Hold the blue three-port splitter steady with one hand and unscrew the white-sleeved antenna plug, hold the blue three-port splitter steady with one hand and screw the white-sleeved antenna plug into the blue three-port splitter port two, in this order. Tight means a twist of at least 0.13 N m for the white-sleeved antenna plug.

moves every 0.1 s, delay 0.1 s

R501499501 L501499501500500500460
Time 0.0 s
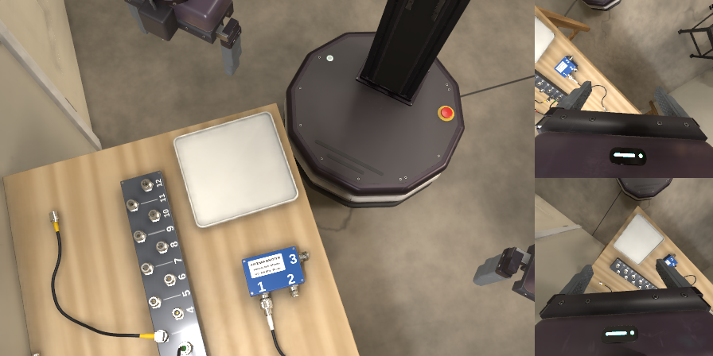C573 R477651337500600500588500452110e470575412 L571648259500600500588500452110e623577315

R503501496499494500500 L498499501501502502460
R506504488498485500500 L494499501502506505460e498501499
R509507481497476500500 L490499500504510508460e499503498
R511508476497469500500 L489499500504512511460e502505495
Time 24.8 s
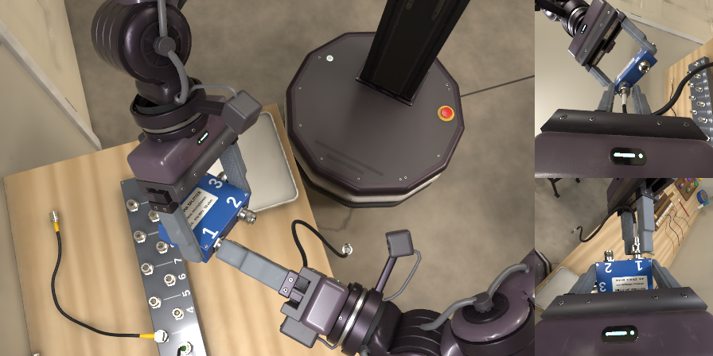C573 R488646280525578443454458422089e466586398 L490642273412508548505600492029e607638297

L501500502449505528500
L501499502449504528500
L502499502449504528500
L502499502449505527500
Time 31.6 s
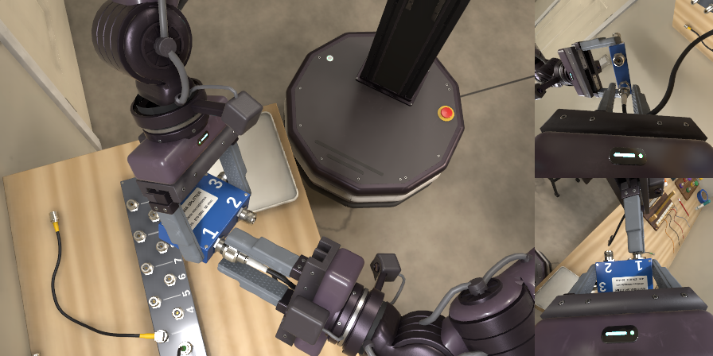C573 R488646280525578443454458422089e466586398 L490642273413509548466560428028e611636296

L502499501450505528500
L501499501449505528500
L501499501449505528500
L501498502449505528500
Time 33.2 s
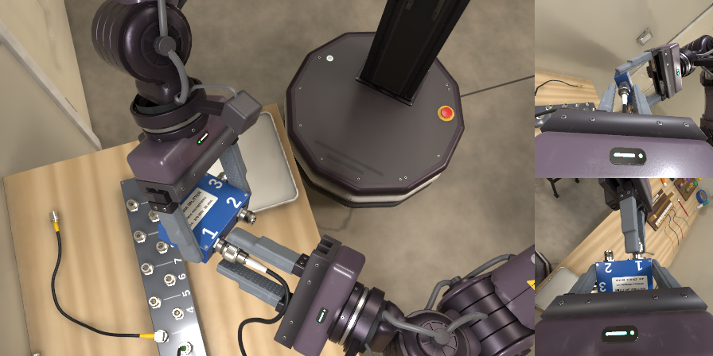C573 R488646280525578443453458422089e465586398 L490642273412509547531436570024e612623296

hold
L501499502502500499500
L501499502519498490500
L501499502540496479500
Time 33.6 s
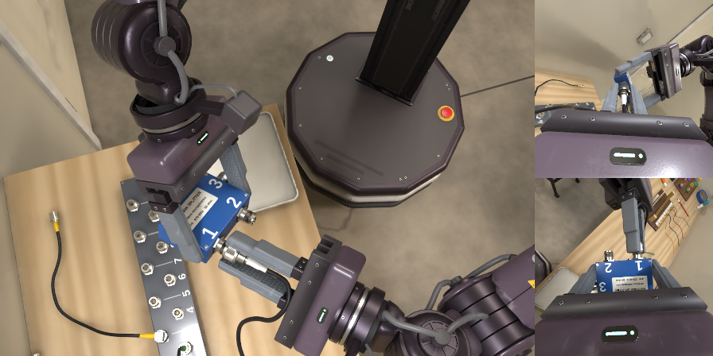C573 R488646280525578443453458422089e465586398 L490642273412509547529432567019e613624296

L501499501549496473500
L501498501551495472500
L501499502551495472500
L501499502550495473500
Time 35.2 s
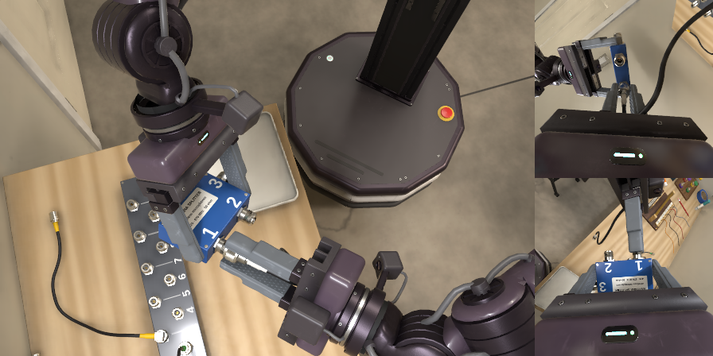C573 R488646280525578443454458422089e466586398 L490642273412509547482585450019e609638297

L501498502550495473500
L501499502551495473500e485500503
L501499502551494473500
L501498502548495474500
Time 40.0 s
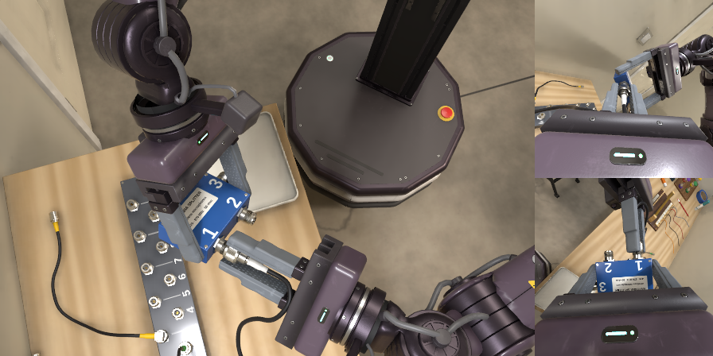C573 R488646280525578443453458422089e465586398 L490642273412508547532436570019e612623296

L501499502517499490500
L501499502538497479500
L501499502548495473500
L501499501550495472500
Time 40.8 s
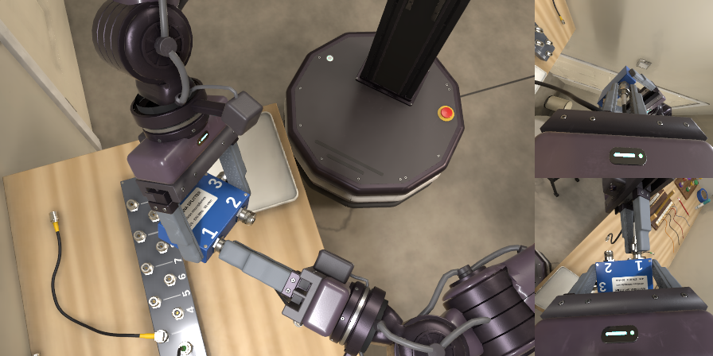C573 R488646280525578443453458422089e466586398 L490642273412509547477406475019e616629295

L501499502551495473500
L501499502551495473500
L501499501551495473500
L500499501551495473500e490506502
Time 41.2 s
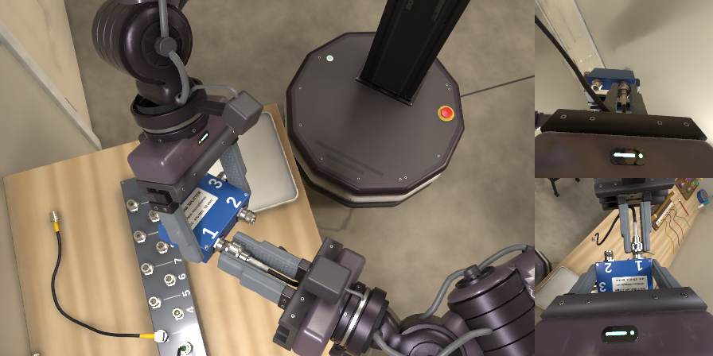C573 R488646280525578443454458422089e466586398 L490642273412509547453466419019e615633296

L500499502551495473500
L501498502551495473500
L501499502551495473500
L501499502550495473500
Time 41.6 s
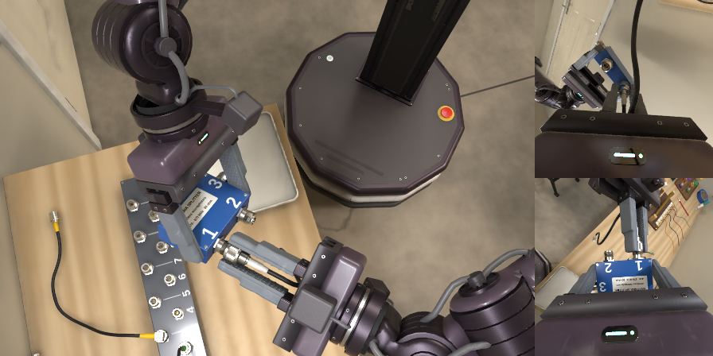C573 R488646280525578443454458422089e466586398 L490642273412509547464552423019e612636296

L501499502551495473500
L500499502551495473500
L500499502551495473500
L501499502551495473500
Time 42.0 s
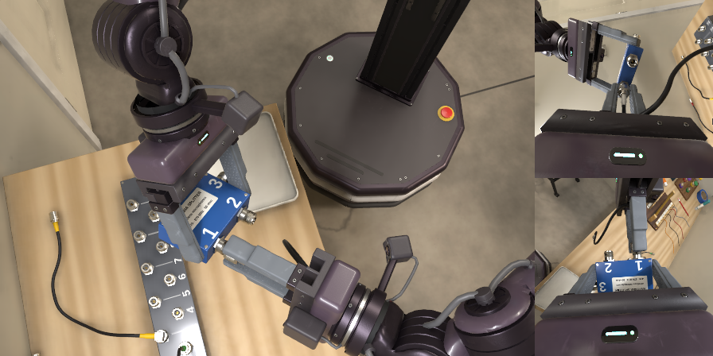C573 R488646280525578443454458422089e466586398 L490642273412509547501599484019e606639297

L501498502550495473500e485497504
L501498502549495473500
L501498502534496482500
hold
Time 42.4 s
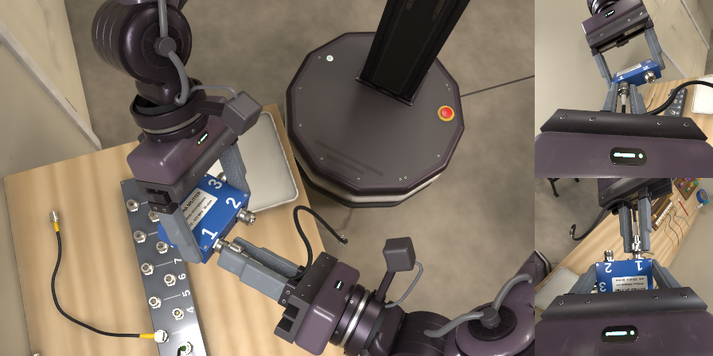C573 R488646280525578443453458422089e466586398 L490642273413509548538573556019e601639299

L501499502502499499500
hold
hold
hold
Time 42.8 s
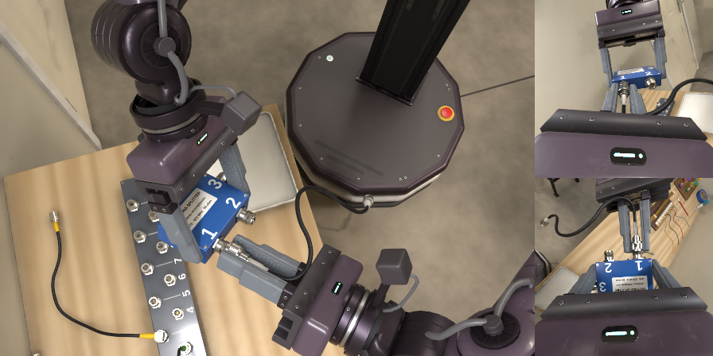C573 R488646280525578443453458422089e466586398 L490642273413509548542563565019e600639299

hold
hold
hold
L501498502500500501510
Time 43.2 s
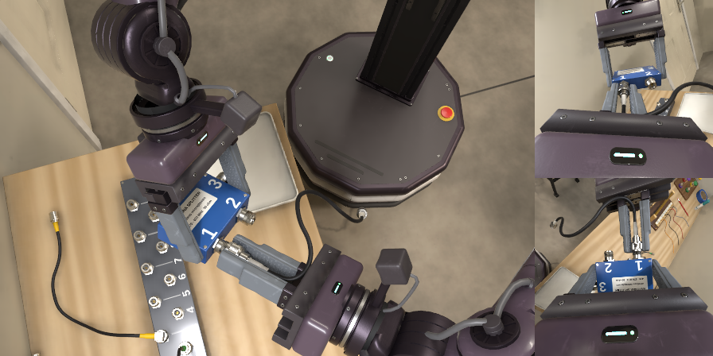C573 R488646280525578443453458422089e466586398 L490642273413509548542563565019e600639299

hold
hold
hold
hold
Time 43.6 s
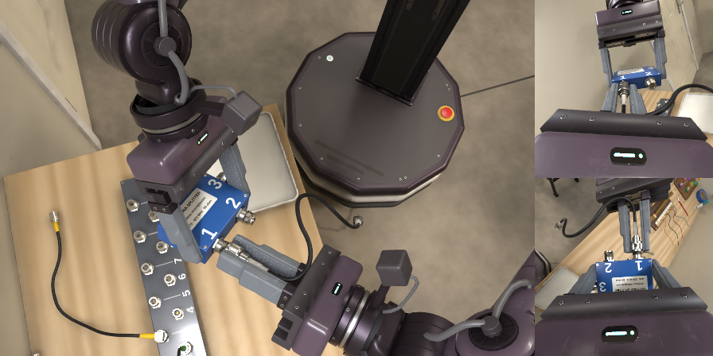C573 R488646280525578443453458422089e466586398 L490642273413509548542564565022e599639299

L502499503
L502499503493500504500
L502499503474502514500
L502499503456504523500
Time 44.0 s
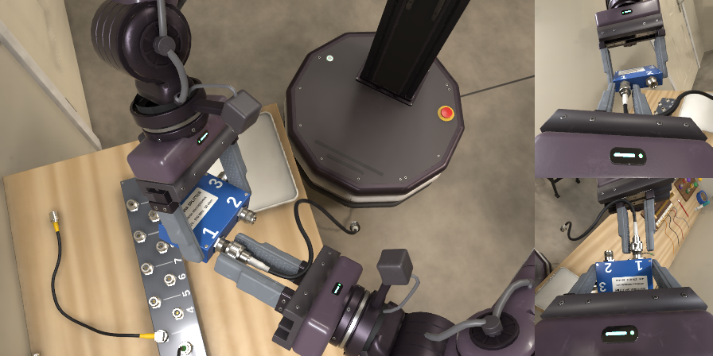C573 R488646280525578443454458422089e465586398 L490642272412508548540567562029e600640299

L502499503450505527500
L501499503449505528500
L501499502449505528500
L502500502449505528500
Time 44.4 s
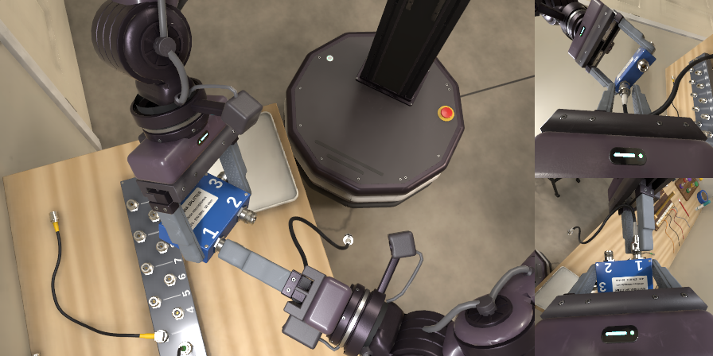C573 R488646280525578443454458422089e466586398 L490642273413508548508600498029e605639298

L502499502450504528500
L502499502449504528500e512493497
L501499502449505527500
L501499502450505527500
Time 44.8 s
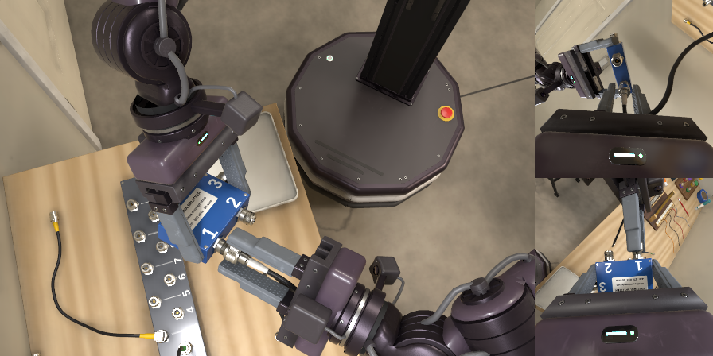C573 R488646280525578443454458422089e466586398 L490642273412508547468564430029e611637296

L501499501450505528500
L501500501449505528500
L501499501449505528500
L501499502450505528500
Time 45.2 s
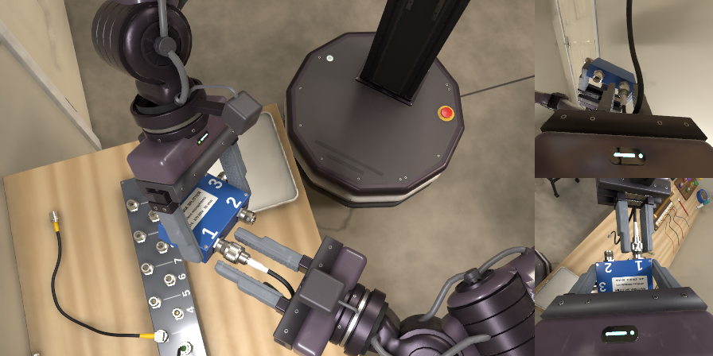C573 R488646280525578443453458422089e466586398 L490642273413509548452470418029e615632296

L501498502449505528500
L501499502449504528500
L501499501450504528500
L501499501450505528500
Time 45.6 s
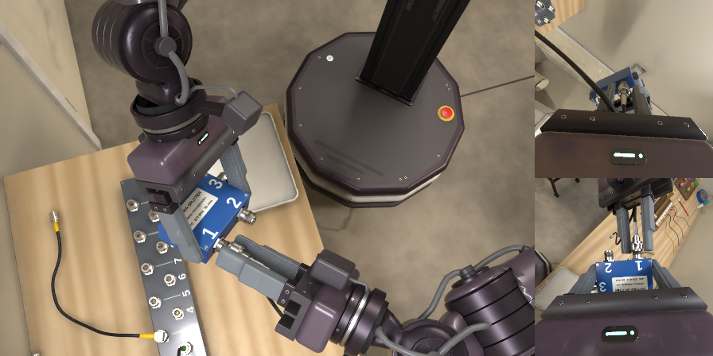C573 R488646280525578443453458422089e466586398 L490642273412509547471412463029e616629295

L501498501449505528500
L501499502449505528500
L501499502449505528500e486492502
L500499502456504524471
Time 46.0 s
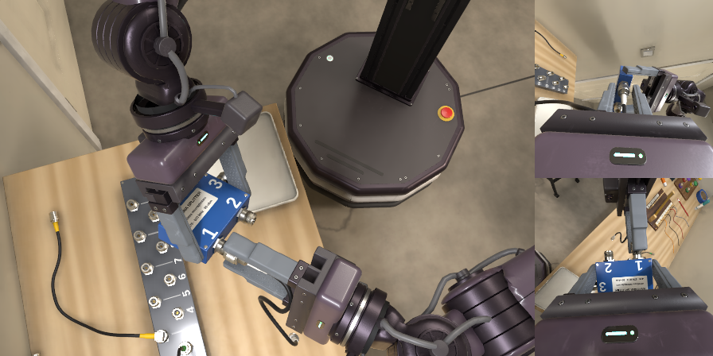C573 R488646280525578443453458422089e465586398 L490642273412509547512408538029e615626296

L500498502475503514500
hold
hold
hold
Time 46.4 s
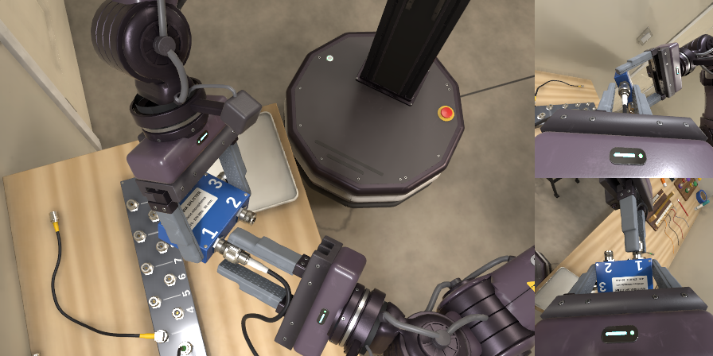C573 R488646280525578443453458422089e465586398 L490642273412508548532436570029e612624296

hold
hold
hold
L501499502506499496500
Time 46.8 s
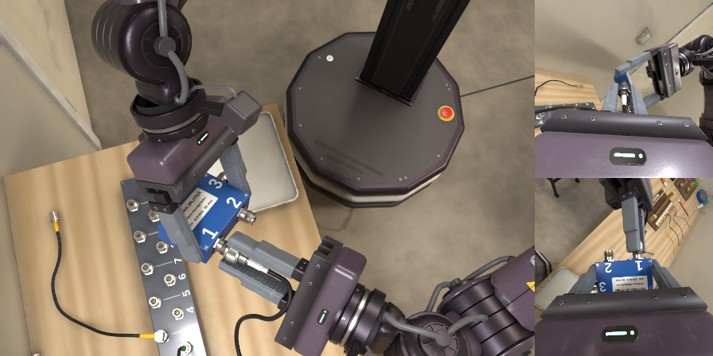C573 R488646280525578443453458422089e465586398 L490642273413508548532436570019e612624296

L501499501525497486500
L501499502543496476500
L502499502550495473500
L502499502550495472500
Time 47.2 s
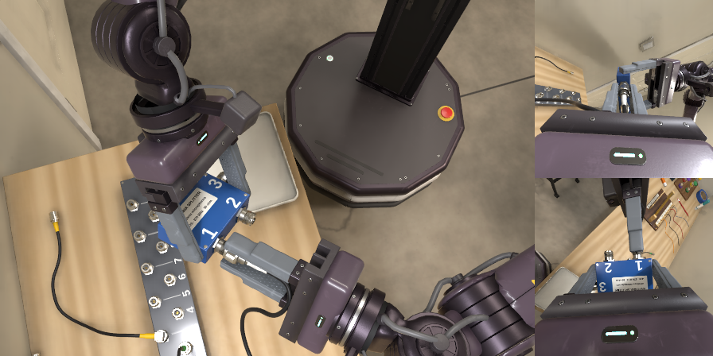C573 R488646280525578443453458422089e465586398 L490642273412508548514411543019e613625296

L501499501551495472500
L501499501551495473500
L501499501551495473500
L501498501551495473500
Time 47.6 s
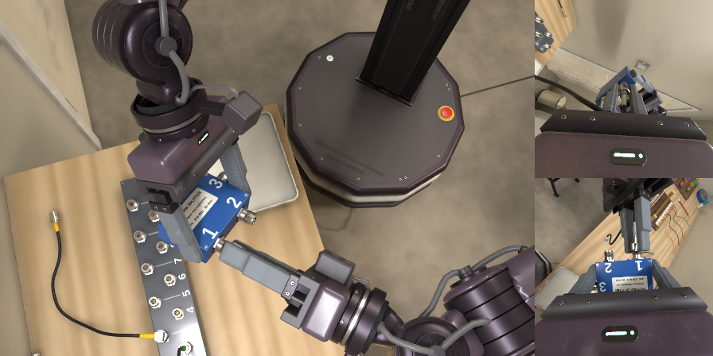C573 R488646280525578443454458422089e466586398 L490642273412509547469415458019e616630295

L501498502551496473500
L501499502551496473500
L501499502550495473500
L501499501551495472500
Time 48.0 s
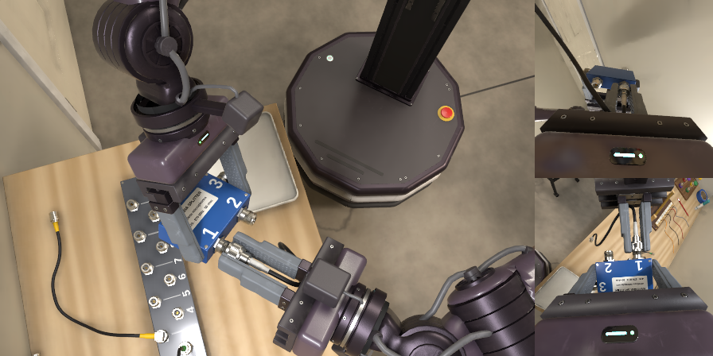C573 R488646280525578443454458422089e466586398 L490642273412509548452475416019e614633296

L501499501551495473500e490505502
L501499502551495473500
L501498502551495473500
L501498502551495473500
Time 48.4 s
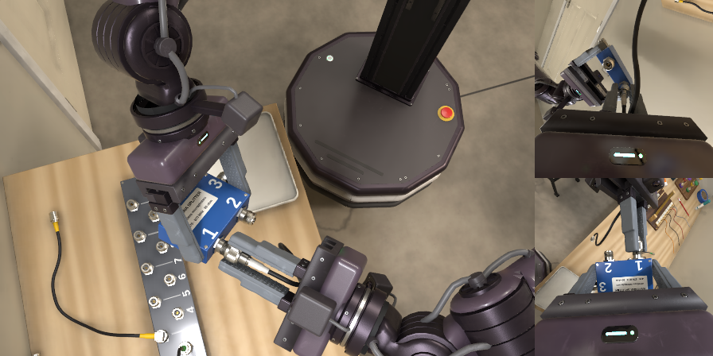C573 R488646280525578443454458422089e466586398 L490642273412509547466559427019e612636296

R501499502500500499500 L501499502551495473500
L501499501551495473500
L501499501551495473500
L501498501551495473500
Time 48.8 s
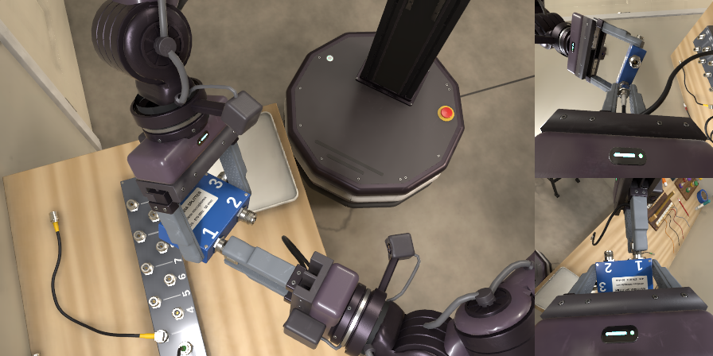C573 R488646280525578443453458422089e466586398 L490642273413509548506599492019e606639298

L501498502550494473500
R501498502 L501498502544495476500
L501499502525497487500
Le497497500
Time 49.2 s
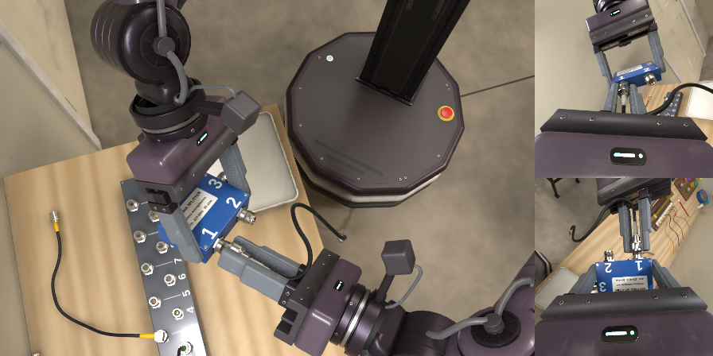C573 R488646280525578443453458422089e465586398 L490642273413509548540569560019e599639299

hold
hold
hold
hold
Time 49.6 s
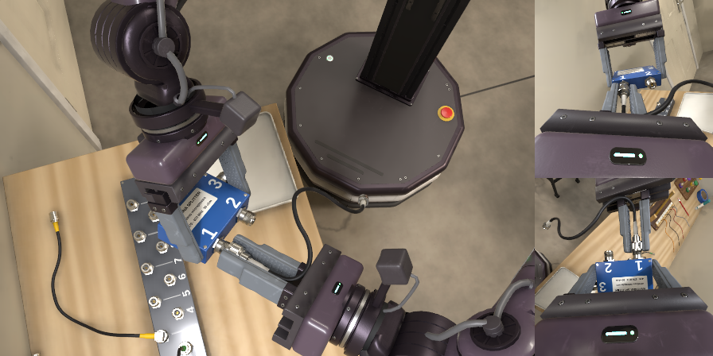C573 R488646280525578443453458422089e466586398 L490642273413509548542564565019e599639299

hold
hold
hold
hold
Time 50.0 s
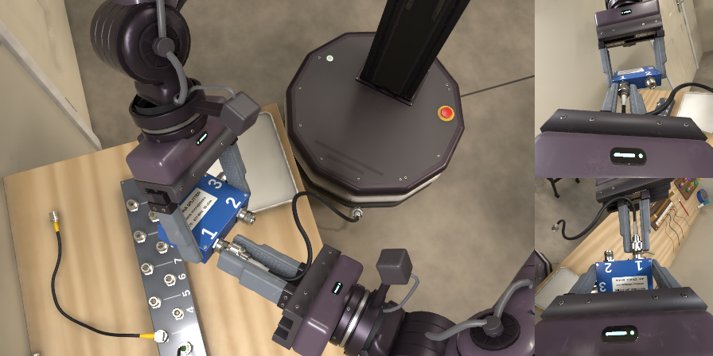C573 R488646280525578443453458422089e466586398 L490642273413509548542564565019e599639299

hold
hold
hold
hold
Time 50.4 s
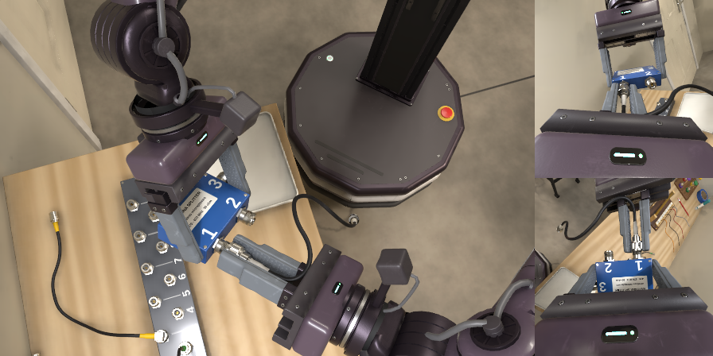C573 R488646280525578443453458422089e466586398 L490642273413509548542564565019e599639299

hold
hold
hold
hold
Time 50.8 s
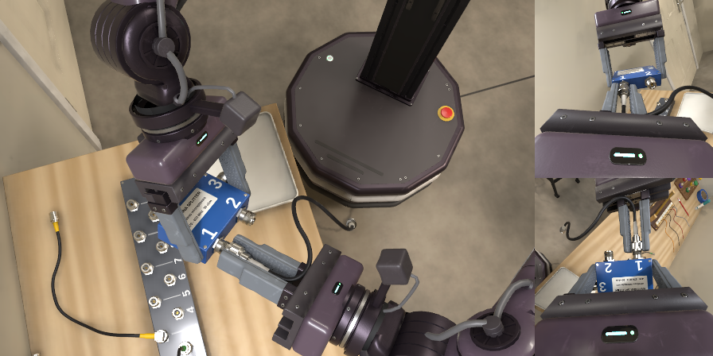C573 R488646280525578443453458422089e466586398 L490642273413509548542564565019e599639299

L502498502500499501510
hold
hold
hold
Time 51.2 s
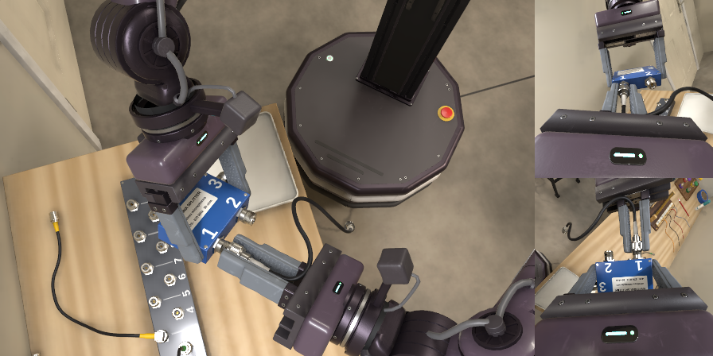C573 R488646280525578443454458422089e466586398 L490642273412509548541564565019e600640299

L501499502500500500500
hold
R500499501 L501499503498500501500
L502499503482501510500
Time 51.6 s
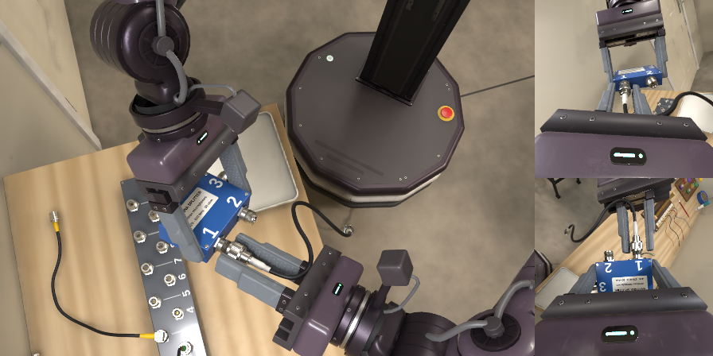C573 R488646280526578443454458422089e465586398 L490642272413509548542564565029e599639299

L502499503462504521500
L502499503452505526500
L502498502450505527500
L502499502449505528500
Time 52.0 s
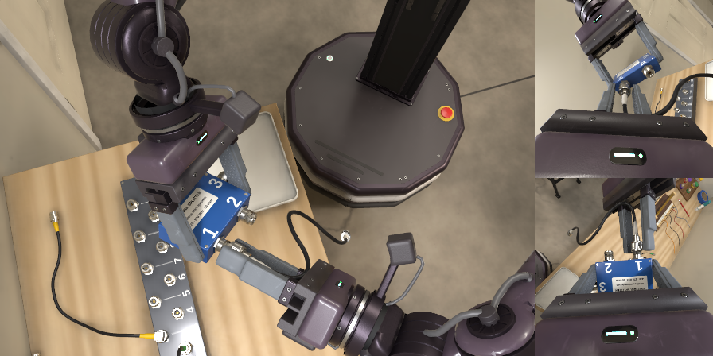C573 R488646280526578443454458422089e465586398 L490642272413508548523594524028e603639298

L502499502449505528500
L502500502449504528500e513496497
L501499502449504528500
L501499502450505528500
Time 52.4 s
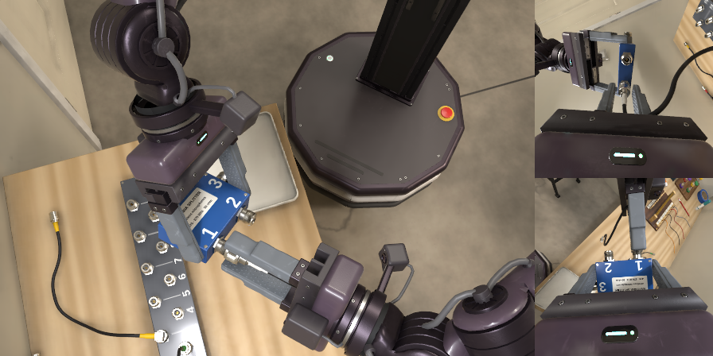C573 R488646280525578443453458422089e466586398 L490642273412509548481584449029e609638297

L501499502450505528500
L501499502449504527500
L501499502449505527500
L501499501449505528500
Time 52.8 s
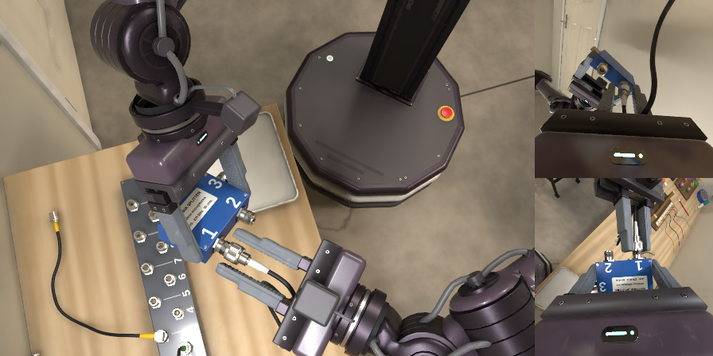C573 R488646280525578443453458422089e465586398 L490642273412509547454512412029e613635296

L501499501449505528500
L501499502450505528500
L501499502450505528500
L501499501449505528500
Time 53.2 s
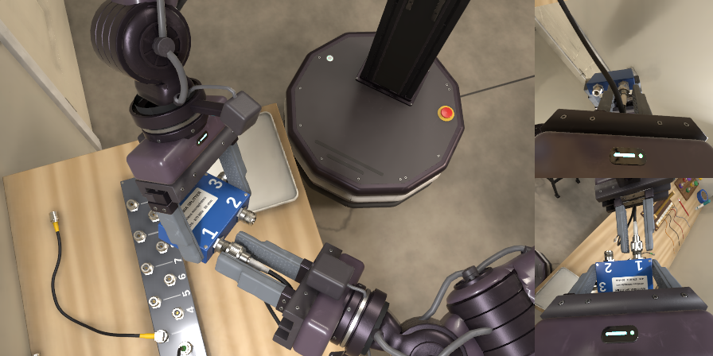C573 R488646280525578443453458422089e465586398 L490642273413509548464423447029e615630296

L501498501449505528500e493490500
L501499502450505528500
L501499502450505528500
L501499501450505528500
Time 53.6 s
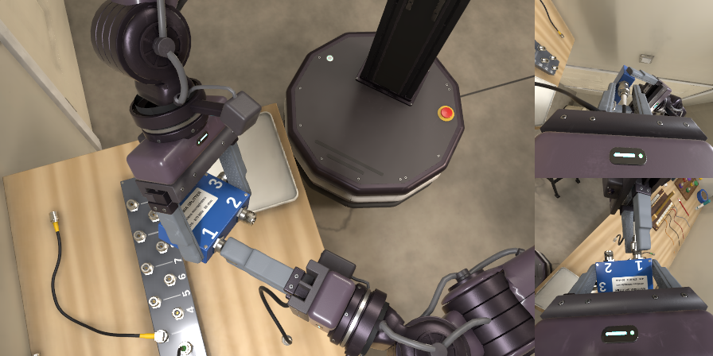C573 R488646280525578443453458422089e466586398 L490642273413509548496401512029e615627296

L501499501450505527471
L501499502466503519500
L501498502
hold
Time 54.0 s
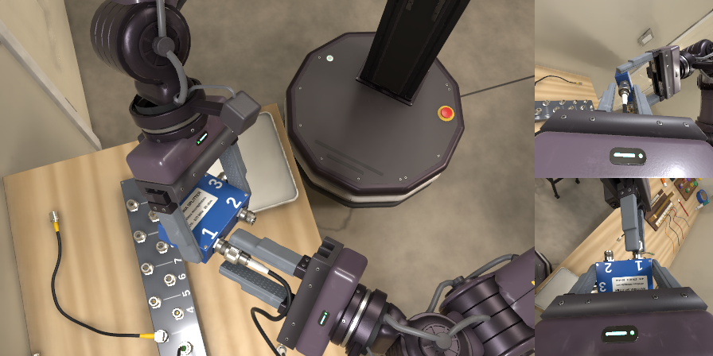C573 R488646280525578443453458422089e465586398 L491642273412509547532436570029e613624296

L501499502500500500500
hold
hold
hold
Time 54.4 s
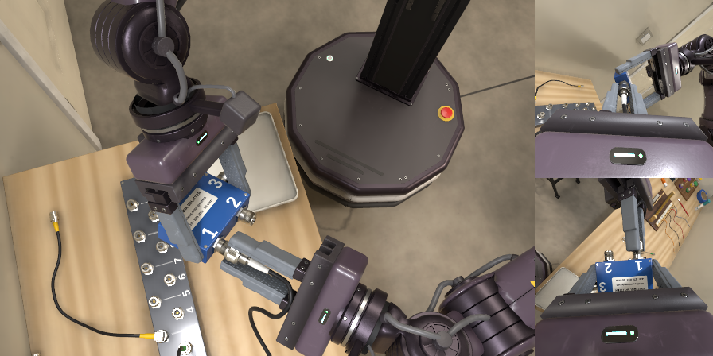C573 R488646280526578443453458422089e465586398 L491642273412508547532436570019e613624296

hold
hold
hold
L501498501503500498500
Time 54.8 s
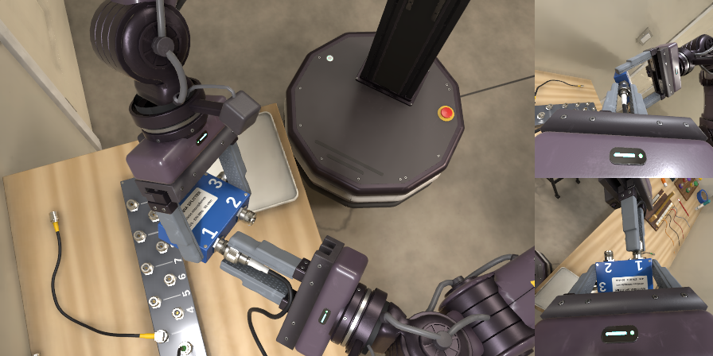C573 R488646280526578443453458422089e465586398 L491642273412508547532436570019e613624296

L501498501521498488500
L502499501541496477500
L503499501549495473500
R501499502500499501500 L502499501550495473500
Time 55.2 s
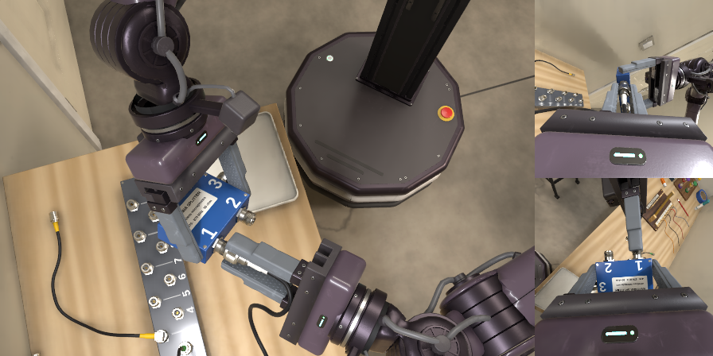C573 R488646280525578443453458422089e465586398 L490642273412509547516413546019e614625296

L502499501551495473500
L502499501551495473500
L502499501551496473500
L502498501551496473500e494506502
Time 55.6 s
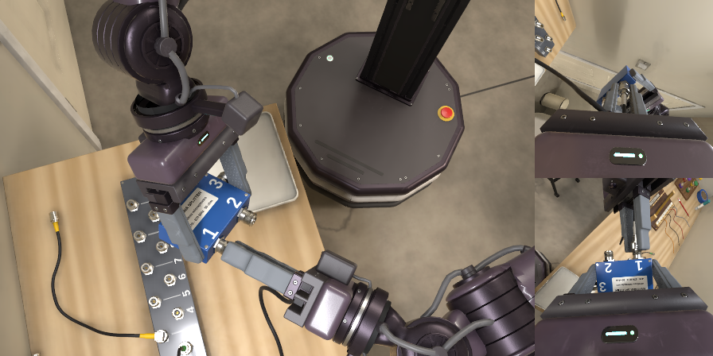C573 R488646280525578443454458422089e466586398 L491642273412509547471412462019e616631295

L501499500551495473500
L502499500550495472500
L502499501551495472500
L502499501551495473500
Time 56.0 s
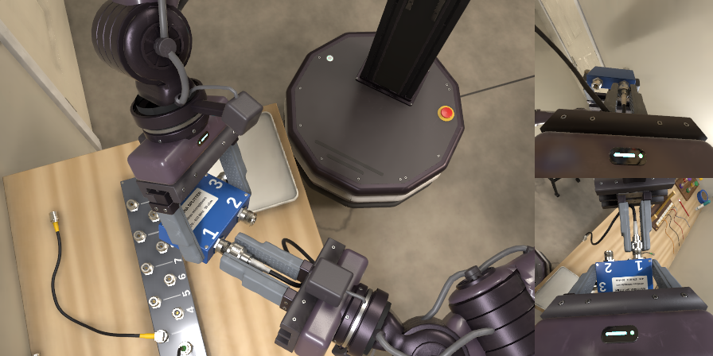C573 R488646280525578443454458422089e466586398 L491642273412509547452470417019e615632296

L502499501551495473500
L502499500551495473500
L502499501551495473500
L501499501551495473500
